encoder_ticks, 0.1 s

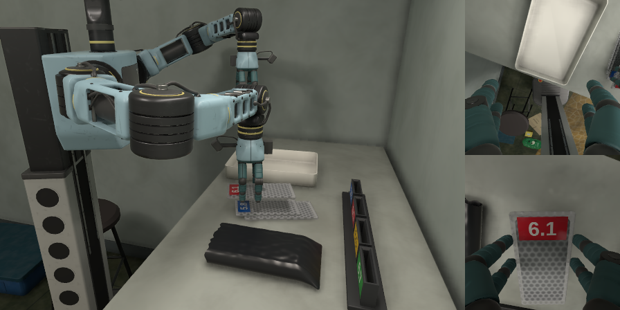R joints 87 56 -91 118 87 -88 -22, 417 -192 64, 0 0 -100, 9 100 0, 76, tips 19 -45 131, 19 46 131, -19 47 131, -19 -45 131. L joints 116 33 -93 97 -67 98 -25, 444 101 244, 0 0 -100, 0 -100 0, 112, tips 19 66 131, 19 -66 131, -19 -66 131, -19 66 131. Torso joints 641. Base. Camera 312 -908 412, 8 94 -34, 100 -9 0
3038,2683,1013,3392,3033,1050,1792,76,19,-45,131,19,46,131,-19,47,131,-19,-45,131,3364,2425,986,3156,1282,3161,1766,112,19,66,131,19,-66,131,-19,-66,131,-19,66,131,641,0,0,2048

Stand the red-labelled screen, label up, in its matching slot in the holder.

3052,2686,1016,3413,3011,1041,1743,61,19,-40,131,19,36,131,-19,38,132,-19,-37,131,3364,2474,985,3181,1276,3170,1743,112,19,66,131,19,-66,131,-19,-66,131,-19,66,131,641,0,0,2048
